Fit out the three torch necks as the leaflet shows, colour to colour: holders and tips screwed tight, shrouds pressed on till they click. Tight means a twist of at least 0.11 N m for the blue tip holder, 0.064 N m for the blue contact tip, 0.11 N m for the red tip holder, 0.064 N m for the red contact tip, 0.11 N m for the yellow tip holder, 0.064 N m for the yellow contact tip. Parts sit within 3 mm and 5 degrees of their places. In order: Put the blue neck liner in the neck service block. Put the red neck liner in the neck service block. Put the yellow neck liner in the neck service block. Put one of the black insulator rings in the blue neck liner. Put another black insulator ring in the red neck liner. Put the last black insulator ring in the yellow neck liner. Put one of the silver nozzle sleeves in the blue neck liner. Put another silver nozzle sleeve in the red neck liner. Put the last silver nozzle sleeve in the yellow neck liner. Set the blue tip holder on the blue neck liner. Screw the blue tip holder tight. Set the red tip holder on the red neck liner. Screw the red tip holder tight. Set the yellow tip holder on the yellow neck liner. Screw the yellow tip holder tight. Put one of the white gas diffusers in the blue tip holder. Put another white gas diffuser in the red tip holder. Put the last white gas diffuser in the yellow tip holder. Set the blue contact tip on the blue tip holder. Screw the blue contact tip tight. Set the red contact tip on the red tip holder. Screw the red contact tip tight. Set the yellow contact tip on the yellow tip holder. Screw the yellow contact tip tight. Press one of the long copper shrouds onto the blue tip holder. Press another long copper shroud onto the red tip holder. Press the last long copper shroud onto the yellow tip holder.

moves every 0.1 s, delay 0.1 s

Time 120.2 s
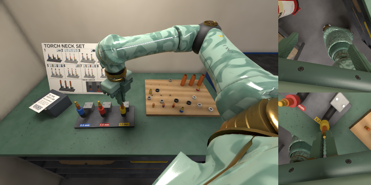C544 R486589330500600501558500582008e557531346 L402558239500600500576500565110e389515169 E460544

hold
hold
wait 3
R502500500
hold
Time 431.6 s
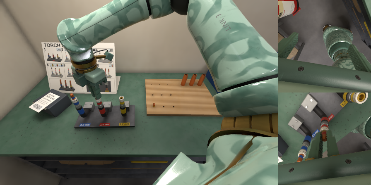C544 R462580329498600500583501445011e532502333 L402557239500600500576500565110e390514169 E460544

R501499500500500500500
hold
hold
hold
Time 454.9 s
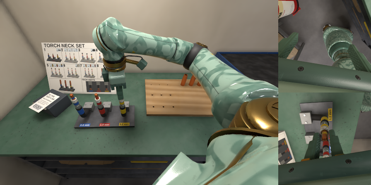C544 R486580329499600499530499405021e554547346 L402557239500600500576500565110e390514169 E460544

R500499500500465500500
R500501499500488500479
R500500499500518500500
R501500500500542500500
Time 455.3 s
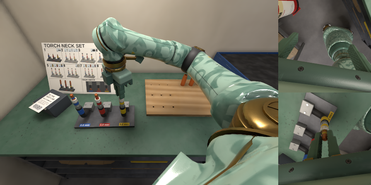C544 R486580329499600499563500422011e553550345 L402557239500600500576500565110e390515169 E460544

R501500500500554500500
R501500500500556500500
R501500500500556500500
R501500500500556500500
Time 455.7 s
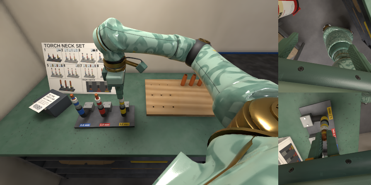C544 R486580330498600499492499400011e555544346 L402557239500600500576500565110e390515169 E460544

R501500499500555500500
R501500499499555499500
R501500499499555500500
R501500499500556500500
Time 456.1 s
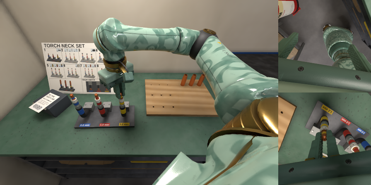C544 R486580330499600499423498436011e557537346 L402557239500600500576500565110e390515169 E460544

R501500499500556500500
R501500499499555500500
R501500499499555500500
R500500498499556499500
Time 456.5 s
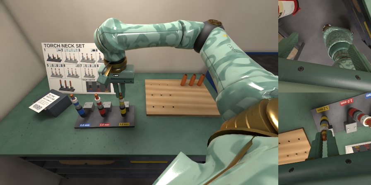C544 R486580330498600500400498501011e558531345 L402557239500600500576500565110e389515169 E460544

R500500498499555499500
R500500499499556500500
R500500499500555500500
R500500499500555500500
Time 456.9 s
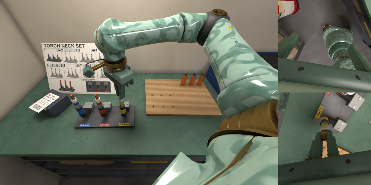C544 R486580330499600499432500573011e558524344 L402557239500600500576500565110e389514169 E460544

R500500499500556500500
R500500499500555500500
R500500499500556500500
R500500500499555500500
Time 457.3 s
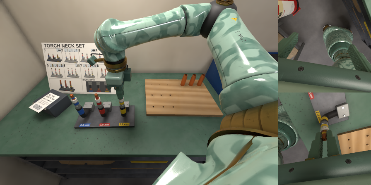C544 R486580330499600500506500600011e558518343 L402557239500600500576500565110e389515169 E460544

R500500500499555500500
R500500500500553500500
R500500500500541499500
R500500500500527500500
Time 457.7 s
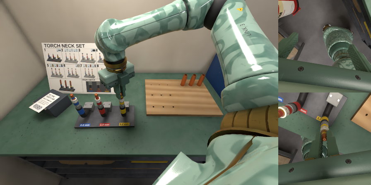C544 R486581330499600500580501560011e557512341 L402557239500600500576500565110e389515169 E460544

R500500500500519500500
R501500500500518500500
R501500500500519500500
R501500500500521500500
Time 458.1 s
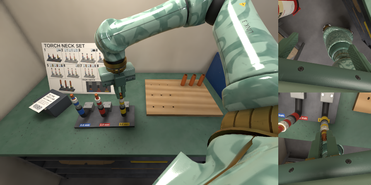C544 R486581330499600499594501533011e557509340 L402557239500600500576500565110e390515169 E460544

R501500500500533499500
R501500500500546499500e498493497
R501500500500553499500
R501500500500552500500
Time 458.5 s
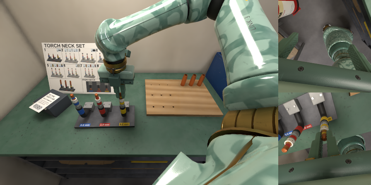C544 R486581330499600499598501481011e556506338 L402557239500600500576500565110e390514169 E460544

R502500500500534500500
R502500500500513499500
hold
hold
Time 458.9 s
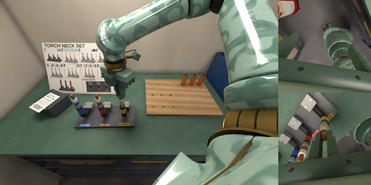C544 R486581330499600499583500444011e555502336 L402557239500600500576500565110e390514169 E460544

R501499500500500500500
hold
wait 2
R501500500500500500500
hold
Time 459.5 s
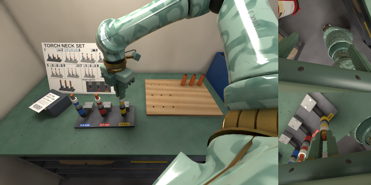C544 R486581330499600499582501443011e555502336 L402557239500600500576500565110e390514169 E460544

hold
hold
R501500500500495500510
R501500500500476500500
R502500500500456500500
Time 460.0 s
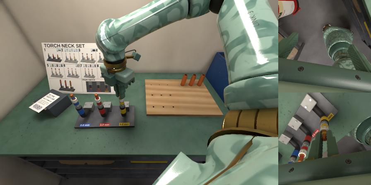C544 R486581330499600499583501445015e555502336 L402557239500600500576500565110e390515169 E460544

R501500500500447500500
R500500500500445500500
R500499500500445500500
R500499500500445501500
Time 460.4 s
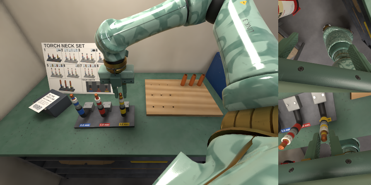C544 R486581330499600499600501501021e556509340 L402557239500600500576500565110e389515169 E460544

R500500500500445501500
R501500499500445500500
R500500499501445500500
R500500499500444501500
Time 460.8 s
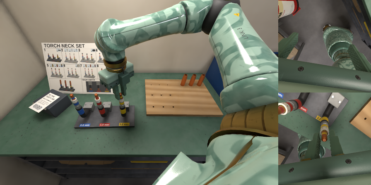C544 R486581330499600499569502573021e558516342 L402557239500600500576500565110e389515169 E460544

R500500500500444500500
R500500500500445500500
R500499500500445500500
R500499500500445501500
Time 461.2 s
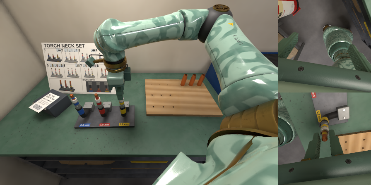C544 R486581330499600499485501599021e558523344 L402557239500600500576500565110e389515169 E460544

R500500500500446501500
R501500499501445500500
R500500499501445500500
R500500499500445500500
